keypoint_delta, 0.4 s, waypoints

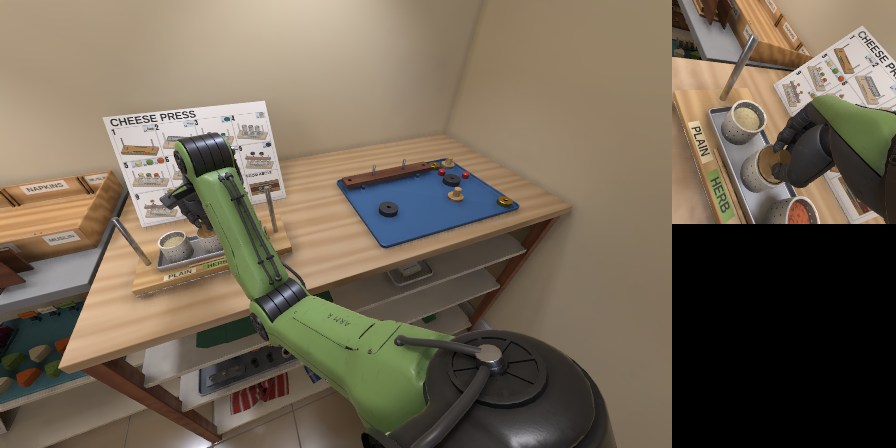R -301 381 437, 2 100 8, -84 -2 55, 14, tips 14 31 124, 24 58 125, 6 62 125, -10 43 56. Base. Head -38 41. Camera 1352, 0 66 75, 100 0 0

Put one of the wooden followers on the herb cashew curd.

R499501499506499500498499504t500498500i500503500m500503500r500499500 B500500500 E501500
